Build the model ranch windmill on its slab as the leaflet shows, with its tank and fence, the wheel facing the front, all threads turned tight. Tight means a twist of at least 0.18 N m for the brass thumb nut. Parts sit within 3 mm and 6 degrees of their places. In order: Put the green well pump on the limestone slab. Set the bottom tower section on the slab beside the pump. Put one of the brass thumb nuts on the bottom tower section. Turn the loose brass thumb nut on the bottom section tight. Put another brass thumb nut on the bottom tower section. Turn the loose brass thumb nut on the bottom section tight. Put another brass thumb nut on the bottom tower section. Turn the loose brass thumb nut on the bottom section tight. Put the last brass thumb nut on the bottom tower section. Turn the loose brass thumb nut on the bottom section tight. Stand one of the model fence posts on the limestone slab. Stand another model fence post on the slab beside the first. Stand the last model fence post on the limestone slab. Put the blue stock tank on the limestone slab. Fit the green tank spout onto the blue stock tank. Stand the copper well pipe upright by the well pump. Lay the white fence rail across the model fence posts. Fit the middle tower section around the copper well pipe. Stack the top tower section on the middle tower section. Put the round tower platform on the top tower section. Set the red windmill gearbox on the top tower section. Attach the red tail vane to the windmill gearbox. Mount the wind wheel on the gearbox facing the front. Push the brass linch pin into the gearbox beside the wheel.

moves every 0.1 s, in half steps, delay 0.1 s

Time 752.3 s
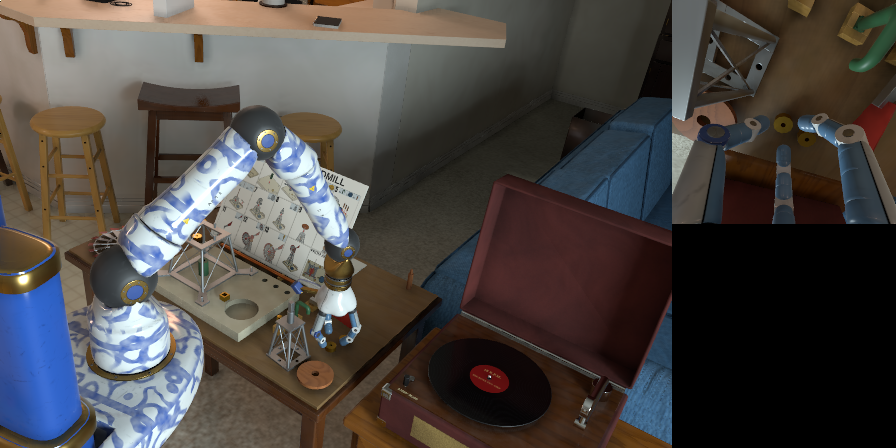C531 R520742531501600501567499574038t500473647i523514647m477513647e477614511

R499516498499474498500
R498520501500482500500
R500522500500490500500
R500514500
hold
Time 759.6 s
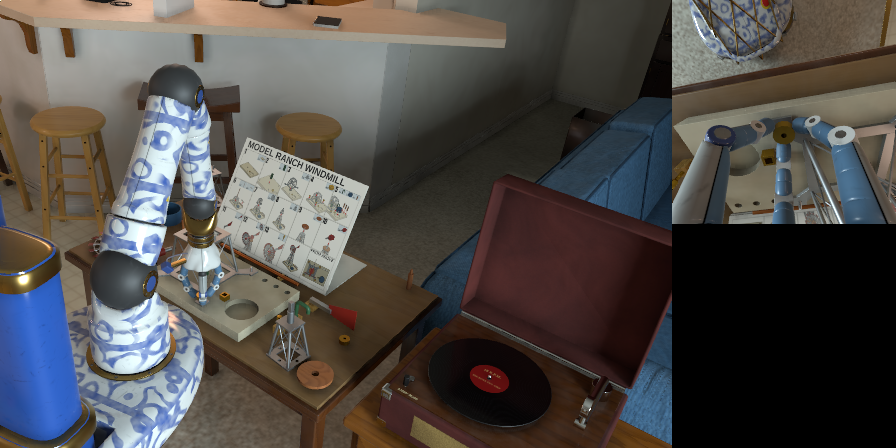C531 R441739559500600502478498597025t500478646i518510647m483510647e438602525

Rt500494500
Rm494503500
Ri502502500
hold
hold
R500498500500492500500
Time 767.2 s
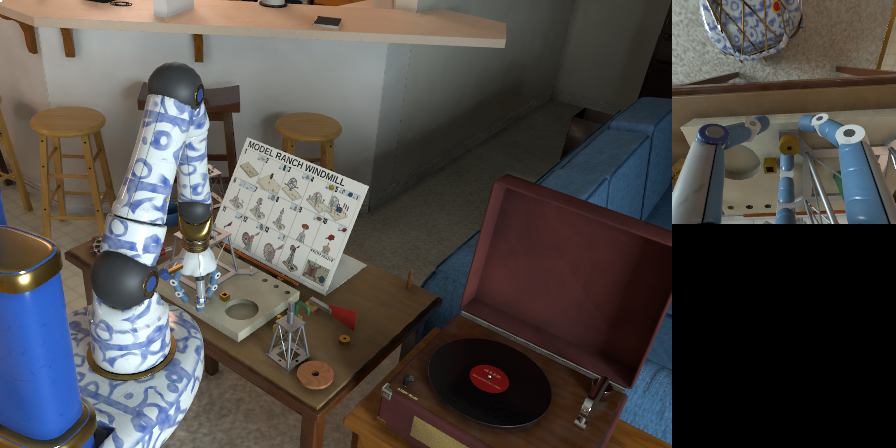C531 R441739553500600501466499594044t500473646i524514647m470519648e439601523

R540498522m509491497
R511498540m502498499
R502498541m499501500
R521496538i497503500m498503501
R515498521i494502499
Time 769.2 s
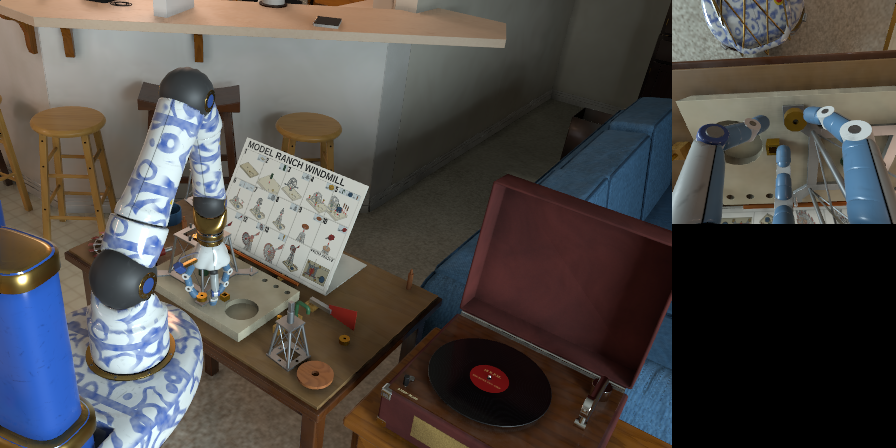C531 R447738561499600500466500594046t500473646i534516648m476514646e444603525

R443504481i486498497
R431502477i492499498
R458500481i499500500
R507500489i502500501
R529500482i503500501m503496499
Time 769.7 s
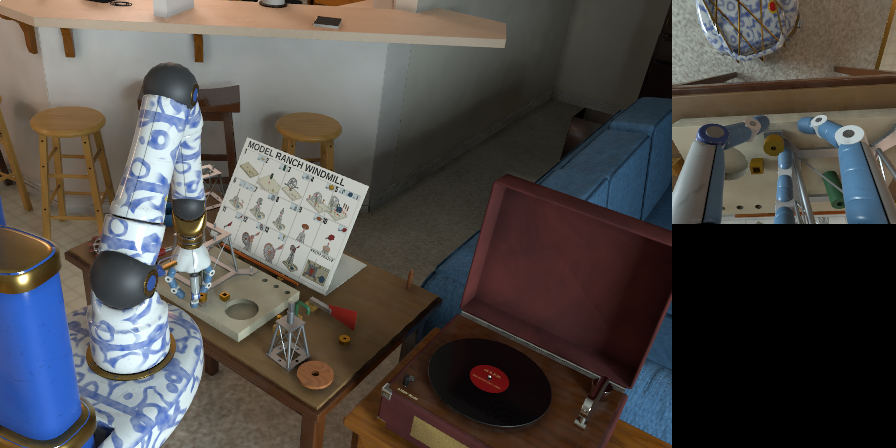C531 R437739557500600501465499594041t500473646i522514646m475519647e437602525

R522500463m502494499
R508500460m504493499
R500500474m508489498
R498500489m512489497
Rm512492496
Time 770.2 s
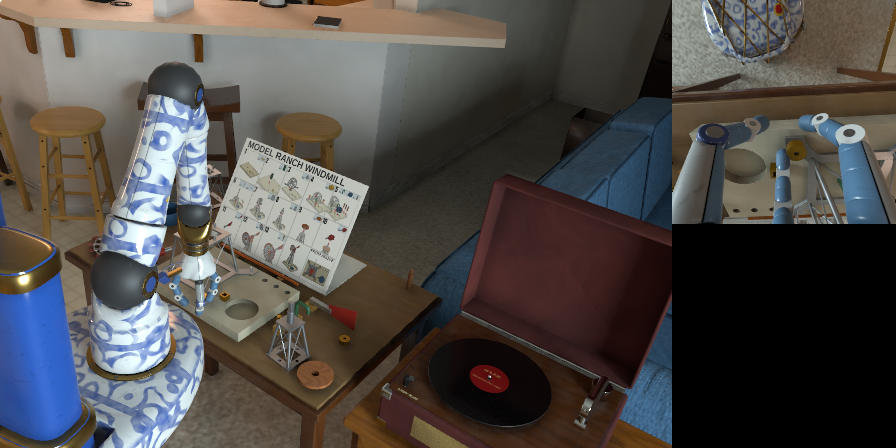C531 R439739551500600501466499594042t500473646i524514647m472513648e438600523

Rm510495497
R515500509m506499498
R541500521m503501499
R542498533m500503500
R513498539m496505502
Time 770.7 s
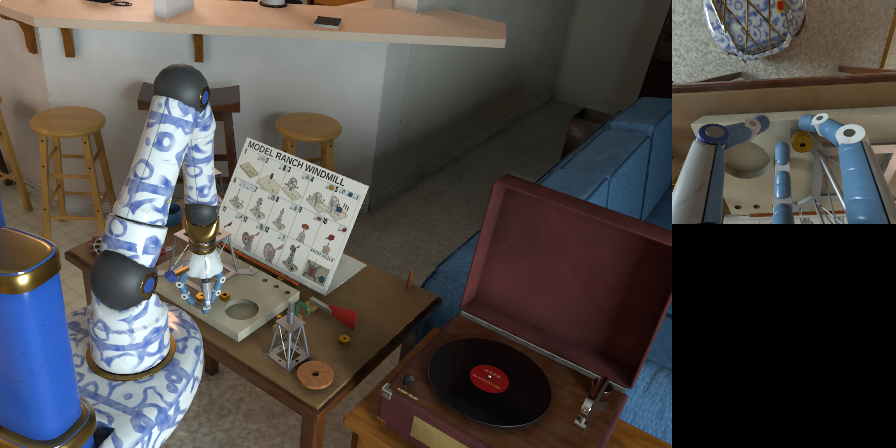C531 R445739554499600500466500594035t500473646i525513647m481509644e443602523

R501498539m495505502
R520496537i497503500m495503502
R515498521i492504499
R476502496i488500497
R441504480i485498496
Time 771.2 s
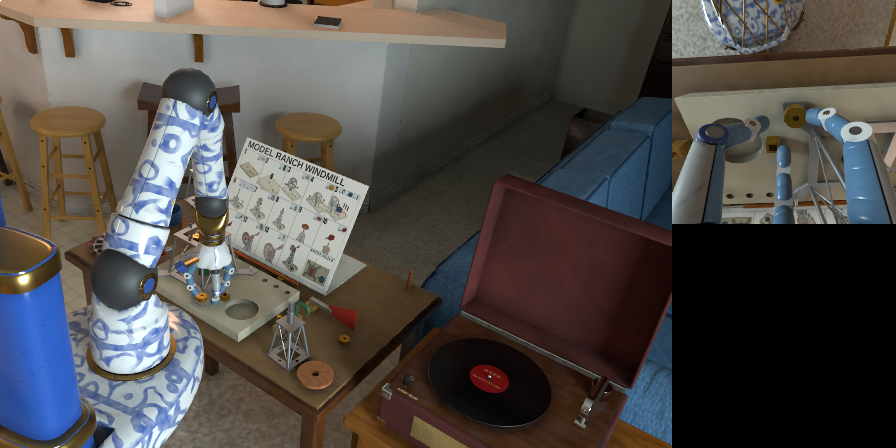C531 R445739560499600500466499594042t500473646i528516647m476513647e443603525

R430502475i493498498
R460502480i499500500
R507500489i503500501
R529500482i503500501m505497499
R520500464
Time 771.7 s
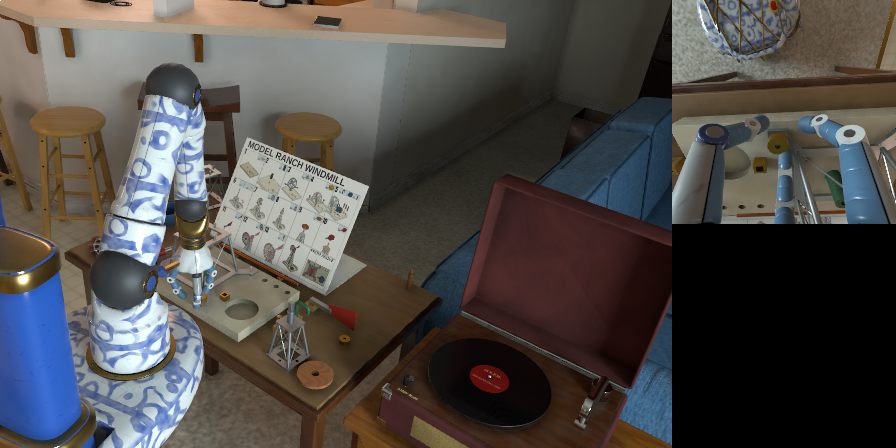C531 R439739556500600501466499594043t500473646i523514646m473519648e438602525

R521500466m504493498
R541500494m508490497
R541500524m510492496
R513500539m502499499
R501498539m499502501
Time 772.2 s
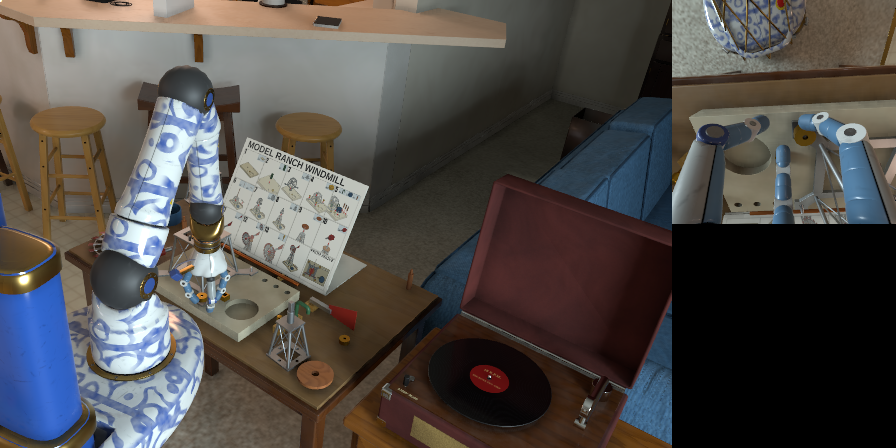C531 R445739556499600500465500594038t500473646i528510646m478511645e443602524

R520496537i497503500
R515498521
R476502496i489500498
R442504479i486498497
R431502477i492499498
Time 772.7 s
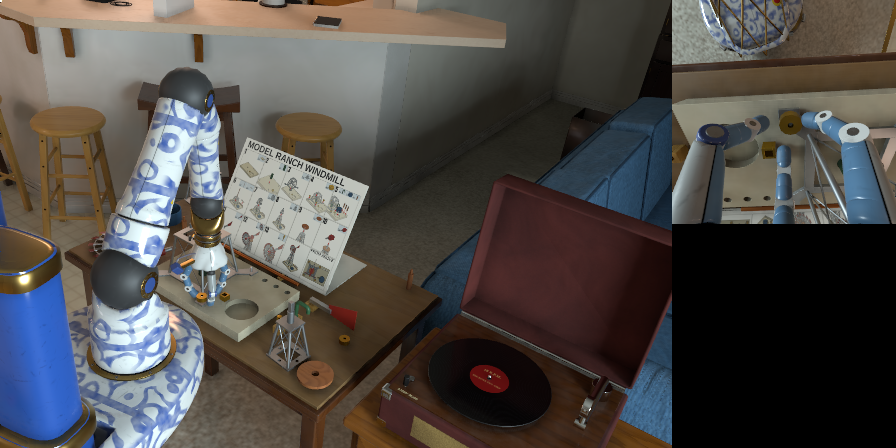C531 R441739559500600501466499594040t500473646i525514646m476514647e440603526

R459500483i499500500
R507500489
R529500482
R522500463m502494499
R524498466i501500500m503493498
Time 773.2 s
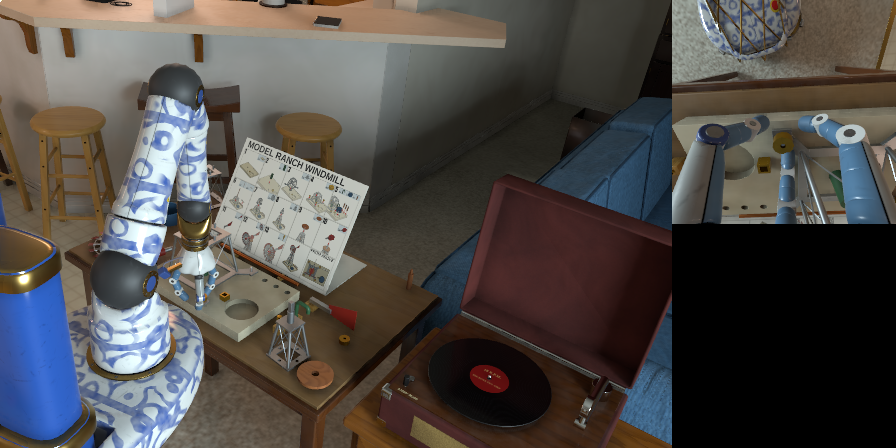C531 R439739554500600501466499594045t500473646i523514646m471523648e439601524

R542498493m508489497
R540500522m509490496
R513500539m502497499
R502498541m499501501
R521496538i497503500
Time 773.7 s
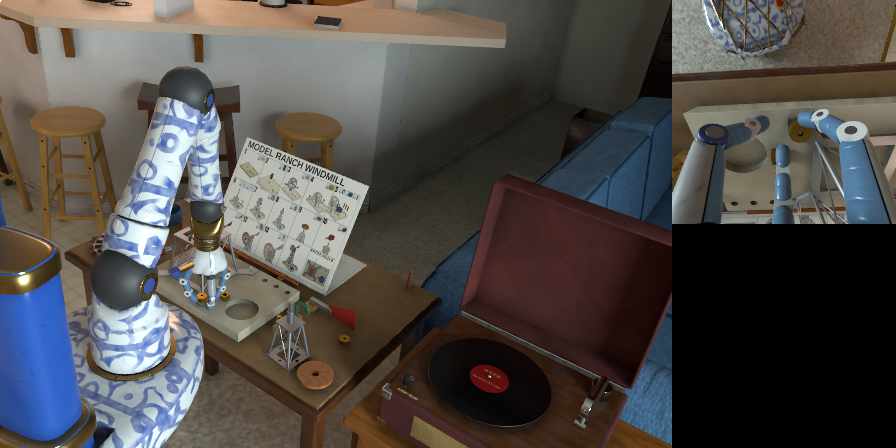C531 R445739558500600500465500594041t500473646i530511647m478512645e443603525

R517498520i494502499m498502501
R476502496i489500498
R441504480i487498498
R432502474i493499499
R460500480i499499500
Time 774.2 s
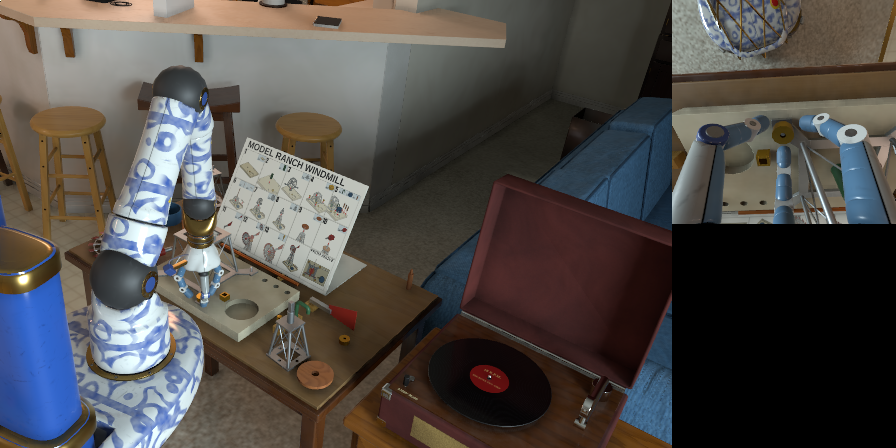C531 R437739558500600501466499594040t500473646i522515646m474515647e438602526

R505498490i502499500
R529500482m504497499
R522500463m503494499
R524498466m504493499
R544498491m507487498
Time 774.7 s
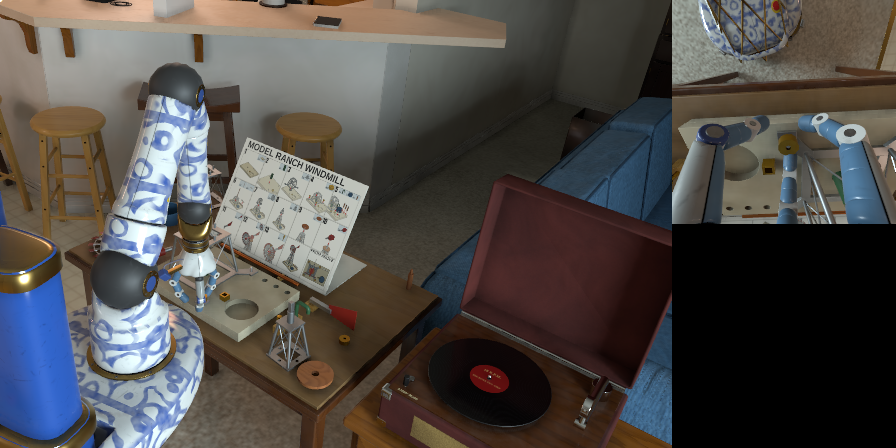C531 R440739553500600501465499594047t500473646i524514646m470525648e440601523

R543500520m511486497
R513500539m502494499
R499498540m498499500
R520496537m497502501
R533496527i493506500
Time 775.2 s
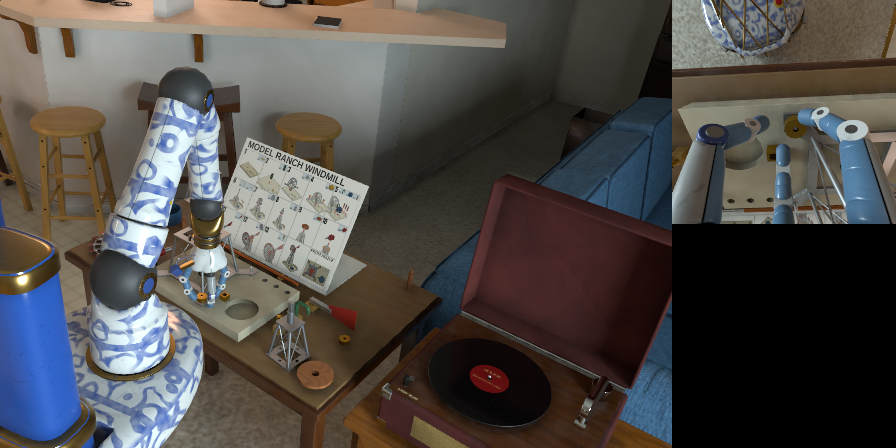C531 R446739560500600500465500594044t500473646i536509647m477513646e444603525

R524496516i486506499
Ri478505498m497500501
R510500508i473504496m496499500
Ri470504495
R496502505503504498500i467504494m496498500
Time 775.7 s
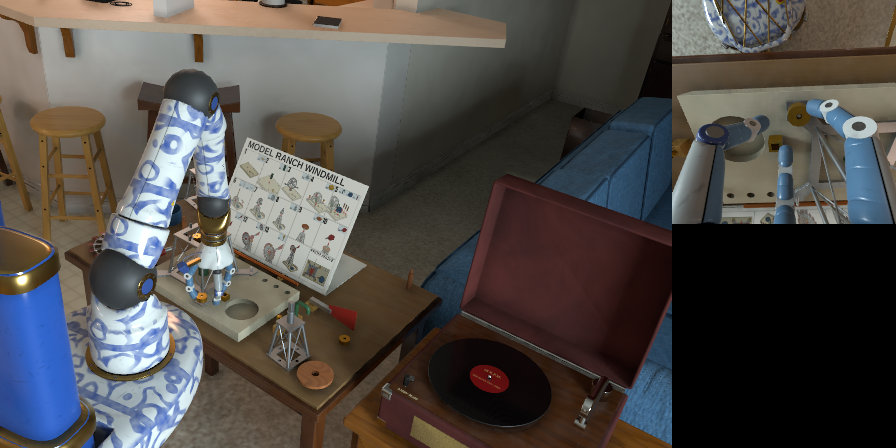C531 R448738561499600500464500593050t500473646i543512648m478515646e445604525

R471504499504506495500i464503493m496498501
R448506488i473497492m499499501
R435502479i494496497m501500500
R461500482i504498501
R506500491i513499504
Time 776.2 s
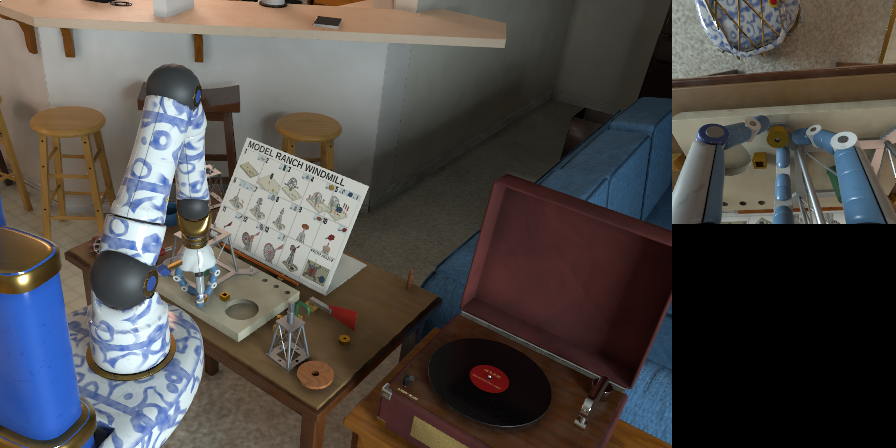C531 R437739559501600502467499594034t500473646i510514642m474514647e436602526

R529500482i514500504
R518500465i511500503
R520498471i506500502
R542498500
R542498526
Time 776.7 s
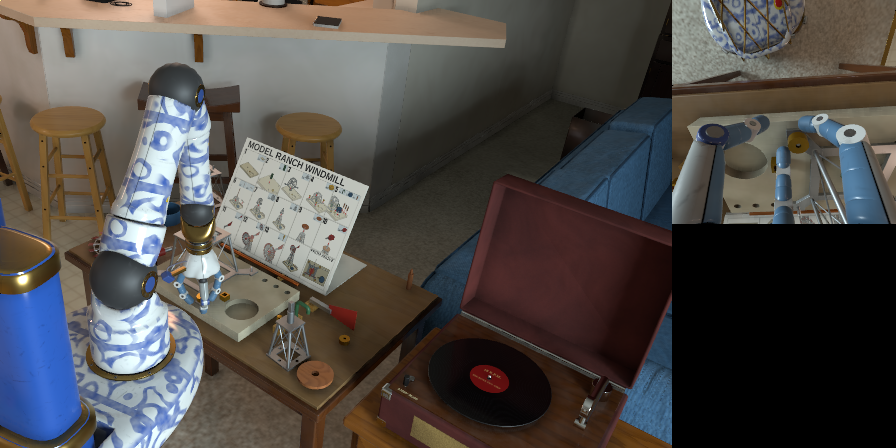C531 R443739553501600502467499594040t500473646i523514646m475514647e439601524

R510498539m501500500
R485500537i495501499
R476502526i491507499
R479502515i490511500m498503501
Ri493504499
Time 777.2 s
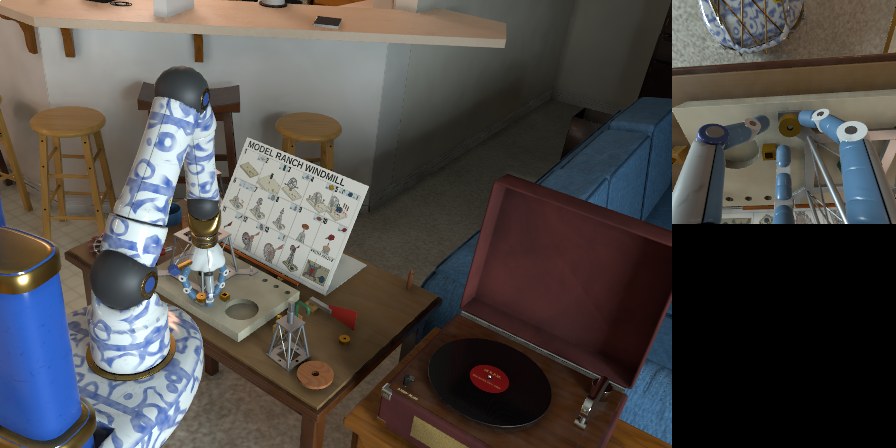C531 R443739560501600501467499594040t500473646i526513647m477513646e441603526

Ri499501500m499501500
Ri501499500
hold
R496500498501496502500t500504500i497497500m504497500
R495500496504488502500
R494500494505482504500t500504500
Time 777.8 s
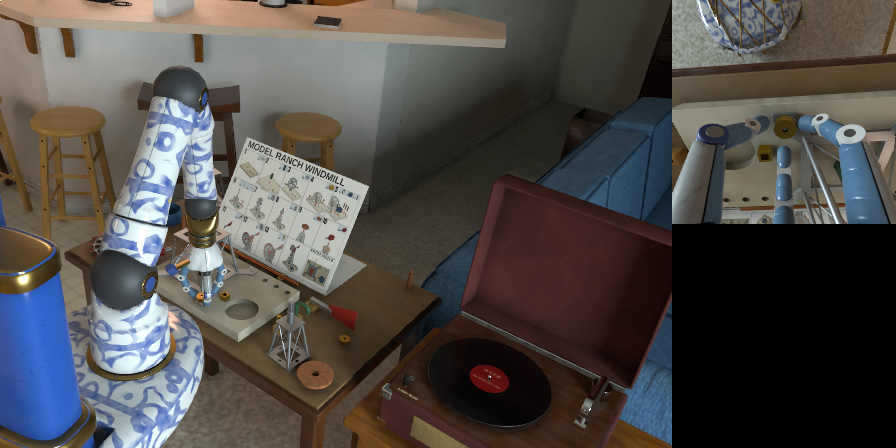C531 R442739560501600502465498594036t500474646i522513646m477513647e441603526

R493500493505480504500t500504500i496498500m504498500
R496500493505476504500t500504500i496498500m504498500
R498500497509470506500t500504500i496498500m504498500
R502500499510466508500t500504500i496497500m504497500
R503500501510462508500t500499500i496497500m501500500
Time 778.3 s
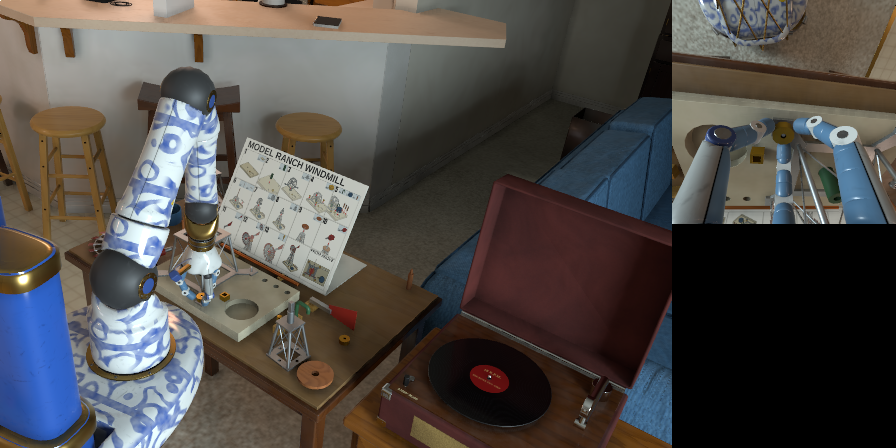C531 R441740559496600507447492584025t500480646i517511646m482510647e445603523

R502500499507470507500t500499500i496497500
Rt500506498i495496497m507497497
Rt500516493i483490489m519489489
R500500500500500500500t500521490i476485483m527485483
Rt500518491i478487485m524487485
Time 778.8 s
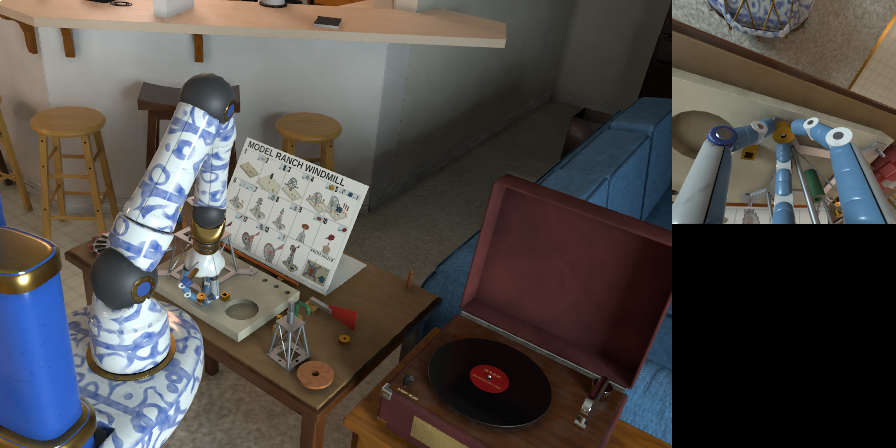C531 R441740559490599510432486572020t500482646i514509646m484509646e453604520

hold
Rt500518491i478486485
Ri477486484m524487484
hold
Rt500519489i476485483m526487483
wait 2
Rt500520489i475484482m527486482
Rt500521489i474484481m528486481
Ri474483480
Rt500522488i473483480m529486480
Ri473483479m530485479
R499498498500508500500t500523487i472482478m531485478
R499498498500524500500i471482478
R497498499500534500500t500524486i470482477m532484477
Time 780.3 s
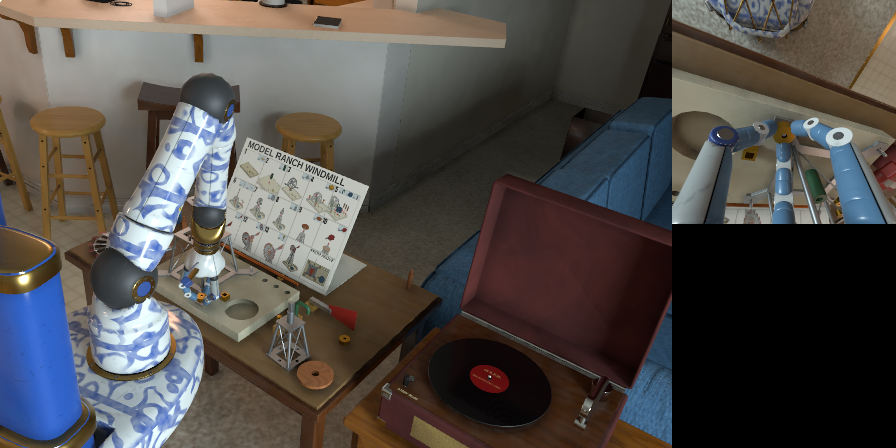C531 R441740559491599511435486575018t500483645i514509646m485509646e452603521

R497498499500538500500
R496498498500540500500
R496498498500540500500i468485477m528482478
R497498499500534500500
R498498501500522500500i467488477m528478477
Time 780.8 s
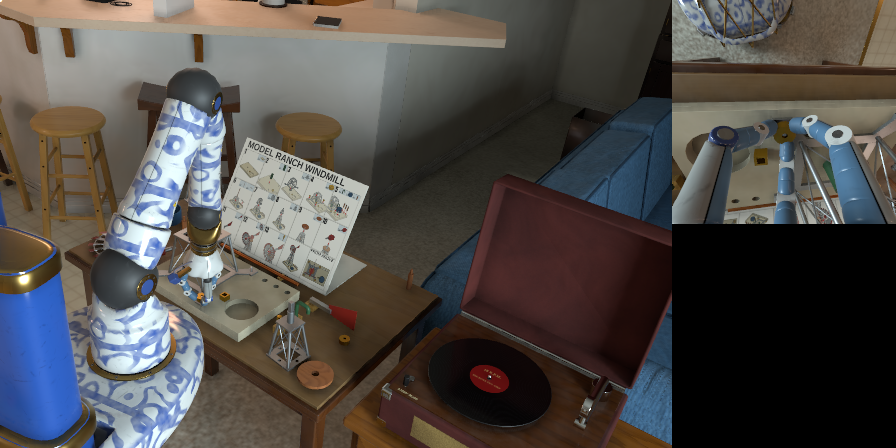C531 R441740559495599513465486592018t500483645i515505646m487512646e445602522

R500498500502514499500
R500498500502514499500t501518490i473495484m521480483
R500498500500514500500t501516492i475497486m518480485
R500498500500512500500t501517491i473497485m520478483
R500498500500518500500t501519489i470496482m523476480
